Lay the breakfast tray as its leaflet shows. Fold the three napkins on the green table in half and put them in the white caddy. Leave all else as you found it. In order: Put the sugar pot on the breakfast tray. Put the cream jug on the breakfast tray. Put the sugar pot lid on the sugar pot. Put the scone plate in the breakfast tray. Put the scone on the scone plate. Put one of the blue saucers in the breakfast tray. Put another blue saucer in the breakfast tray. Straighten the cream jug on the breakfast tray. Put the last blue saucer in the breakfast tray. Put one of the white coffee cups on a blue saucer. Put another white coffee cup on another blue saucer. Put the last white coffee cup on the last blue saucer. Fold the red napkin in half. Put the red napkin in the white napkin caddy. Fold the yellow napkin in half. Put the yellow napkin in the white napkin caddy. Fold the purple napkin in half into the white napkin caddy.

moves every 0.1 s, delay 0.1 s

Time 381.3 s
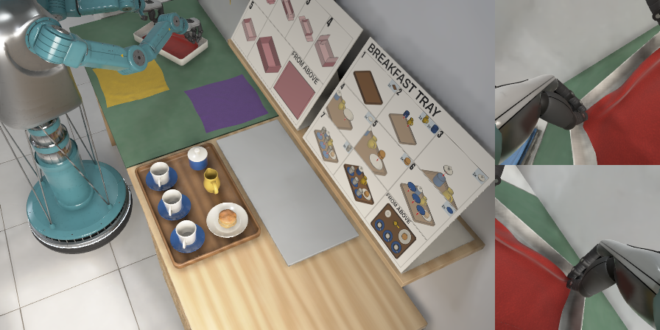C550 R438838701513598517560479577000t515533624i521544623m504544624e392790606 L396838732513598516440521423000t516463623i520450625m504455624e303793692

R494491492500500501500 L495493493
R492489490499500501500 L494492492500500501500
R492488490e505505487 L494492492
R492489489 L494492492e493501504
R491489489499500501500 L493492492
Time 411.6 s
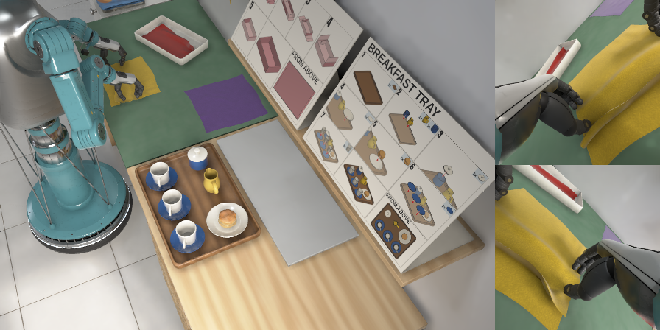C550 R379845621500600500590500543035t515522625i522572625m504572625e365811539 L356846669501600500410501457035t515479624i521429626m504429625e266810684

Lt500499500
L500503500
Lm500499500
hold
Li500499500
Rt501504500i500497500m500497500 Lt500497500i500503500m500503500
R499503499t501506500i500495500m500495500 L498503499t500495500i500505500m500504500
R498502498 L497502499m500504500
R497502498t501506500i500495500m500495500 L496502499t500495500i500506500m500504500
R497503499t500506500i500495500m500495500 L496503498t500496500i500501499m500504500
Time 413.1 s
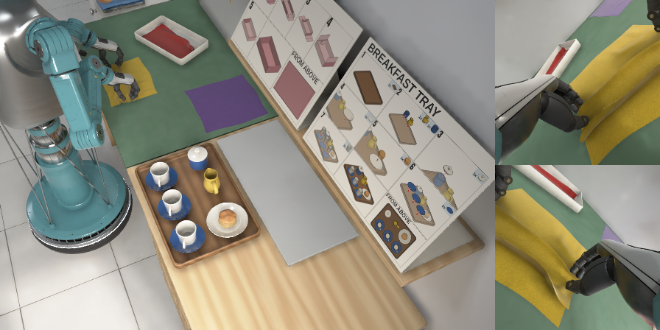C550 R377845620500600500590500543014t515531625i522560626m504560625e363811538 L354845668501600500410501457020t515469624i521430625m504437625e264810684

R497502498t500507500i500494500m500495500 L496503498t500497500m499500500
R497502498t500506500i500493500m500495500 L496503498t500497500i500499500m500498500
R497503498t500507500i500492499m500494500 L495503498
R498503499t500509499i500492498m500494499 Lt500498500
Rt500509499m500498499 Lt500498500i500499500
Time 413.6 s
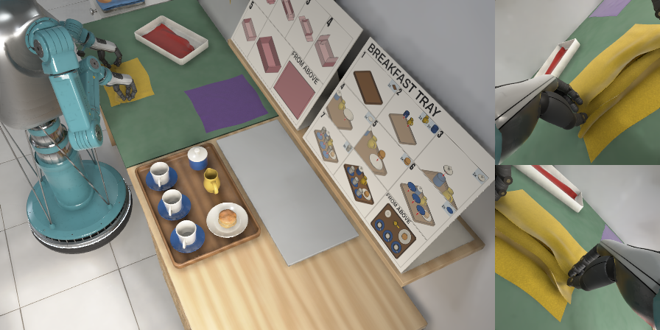C550 R376845620501600500590499543001t515537626i522552626m504555626e362811537 L353846668501600500410501457016t515464624i521429625m504436625e263810683

R498503499t500508499 Lm500501500
Rt501509497i499494498m500496499 Lt500497500
R500502499t502515495i498489496m500493498 Li500499500m500501500
Rt503520492i497486494m500491497 Lt500498500
Lt500497500
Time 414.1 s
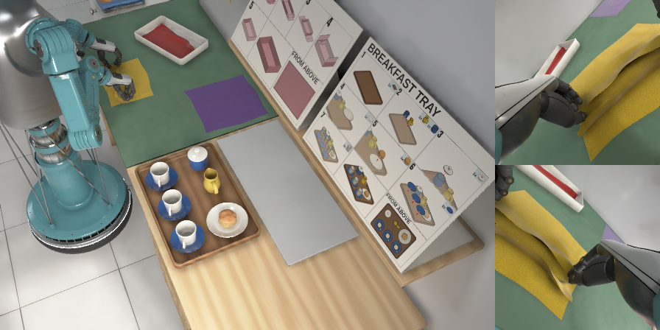C550 R375845620500600500590500543000t514543625i522549625m504549625e362811537 L353846668501600500410501457015t515461624i521428625m504435625e262810683

R501503499t503519493 Li500499500m500501500
Lt500496500
Lt500496500
Lt500494500
hold
L500504501t500494499
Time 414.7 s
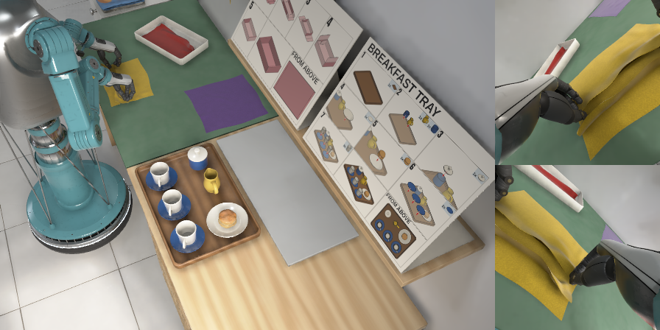C550 R375845620500600500590499543000t512543625i517550625m503548625e362811537 L352845667501600500410501457013t515459625i521427625m504435626e262810683

Lt501496498i500502500m500502499
R501500500500500500500 Lt501488496i500508499m500506499
Lt502482493i500511498m500507498
Lt502481493i500510498m500506498
hold
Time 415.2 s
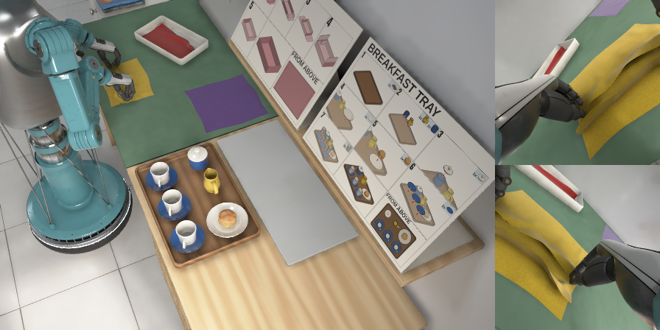C550 R375845620500600501590499543000t512542625i517550625m503548625e362811537 L352846667501600500410501457000t515450623i521433624m504440624e262810683

Lt501494498
Li499503500m500502500
R500501500t504512496i503493497m501500499 L500501500t500502500m500500501
R500502499t504497499i503504500m500510501 L500500500t499516503i500501501m500496501
R500501499t503486500i502515501m501516501 L501499501t499523503i500500501m500494501
R500500500t502484499i501513500m500515501 L502497502501500501500t499523502m500494501
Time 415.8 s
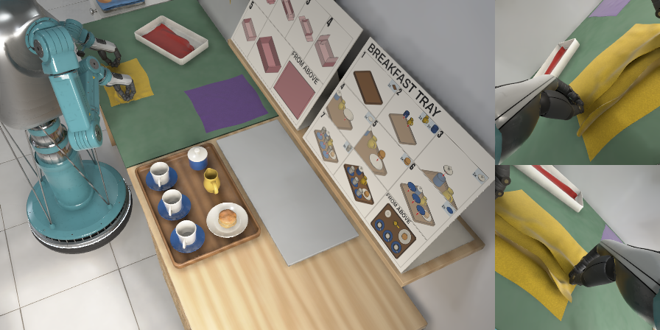C550 R375845620500600500590499543000t513543625i520551625m504550625e362811537 L353846667501600500410501457000t516449622i521435625m504440624e262810683

R500498501499499500500t502485499i501515499m501512500 L503496502
R500497501t501489499i501509499m500509500 L504497501t500507500
R501497500t500498500i500503500 L504499501
R501498500t500503500i500502500m500501500 L504500502
R501498501t500510499i500497500m500497500 L505500502
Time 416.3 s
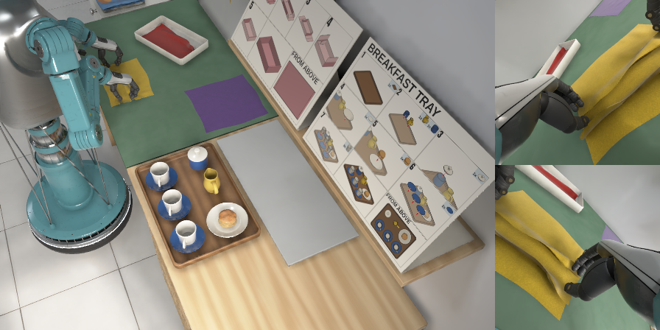C550 R376844620500600500590500544029t516525624i521568625m504569625e362811537 L354844668500600501410500457021t515471624i521435625m504435625e264810684

R501499501t501514497i500494499m500494499 L505500502
Rt501515496i500491498m500494498 L504500502
R501500500t499495502i500501501m500499501
Rt499490503i500503502
hold
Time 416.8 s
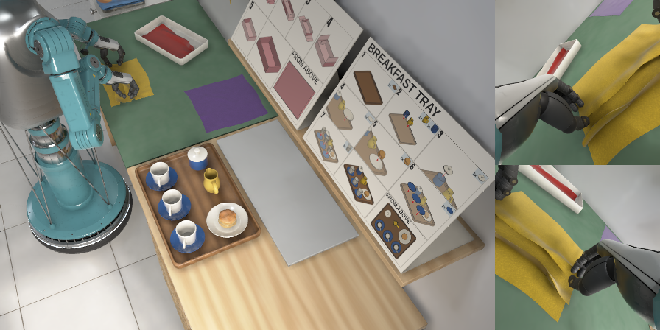C550 R376844620500600500590500544008t516539622i521561624m504563624e363811538 L356844669500600501410500457022t515471624i521435625m504435625e266810684

Ri500501500m500501500
L500500500
hold
hold
R500498500 L501498500
R501496501 L501496500499500501500
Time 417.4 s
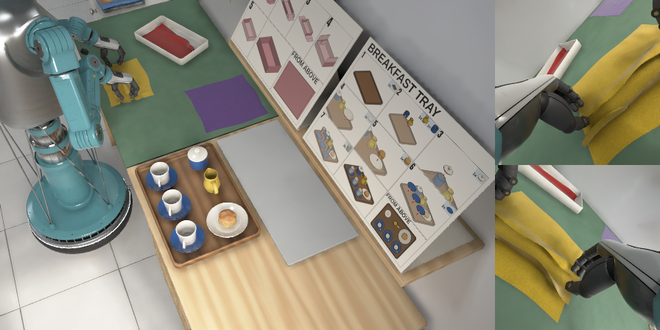C550 R376844620500600500590500544022t515529624i521565625m504565625e363811538 L356844669500600501410500457022t515471624i521435625m504435625e266810684

R505494503500500501500 L504493501
R509493505500501502500 L507492503499500501500
R515494509499501503500 L514493505499500502500
R521496513499500502500 L520495507499500502500
R524498516499500502500 L525498507499500502500
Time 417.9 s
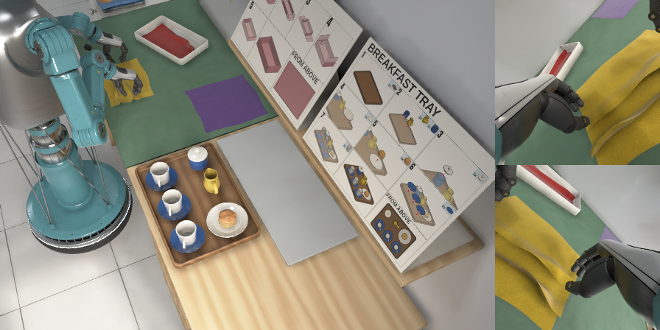C550 R381841623498600499590503543022t515529624i521565625m504565625e365812541 L360841671498600499410497457022t515471624i521435625m504435625e271809684

R525500516 L526500508499500501500
R521502514500500501500 L523502507499500501500
R516504511500500501500e512499509 L517504505
R510506507e508499505 L511506503
R506508503 L506508502
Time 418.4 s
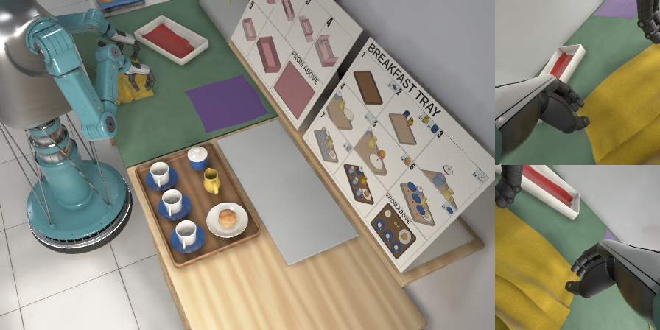C550 R391842630495600498590505543022t515529624i521565625m504565625e371813549 L371842674495600498410495457022t515471624i521435625m504435625e282808684

R503507501 L502507501
R501505501 L501505500
hold
hold
hold
